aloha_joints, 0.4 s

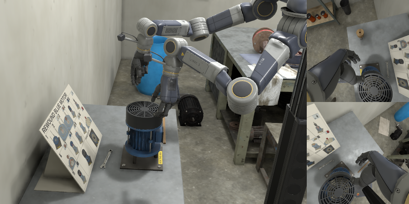R joints 7 66 -61 51 44 -95 110, 613 -61 316, -7 47 -88, 27 -84 -47, 50, tips 15 15 124, 24 80 125, 6 80 126, -9 40 66, -21 39 60. L joints 36 55 -72 89 41 -104 155, 530 178 315, 37 -41 -84, 27 -81 51, 50, tips 15 -14 125, 24 -79 125, 6 -79 125, -10 -40 66, -22 -39 60. Torso joints 819. Base. Camera 549 1370 898, -1 -90 -43, -100 -2 5
[0.633, 0.962, -1.261, 1.548, 0.714, -1.818, 2.704, 0.52, 0.015, -0.014, 0.125, 0.024, -0.079, 0.125, 0.006, -0.079, 0.125, -0.010, -0.040, 0.066, -0.022, -0.039, 0.060, 0.114, 1.160, -1.058, 0.892, 0.764, -1.652, 1.926, 0.52, 0.015, 0.015, 0.124, 0.024, 0.080, 0.125, 0.006, 0.080, 0.126, -0.009, 0.040, 0.066, -0.021, 0.039, 0.060, 0.819, 0.000, 0.000, 0.000]

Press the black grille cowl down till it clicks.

done
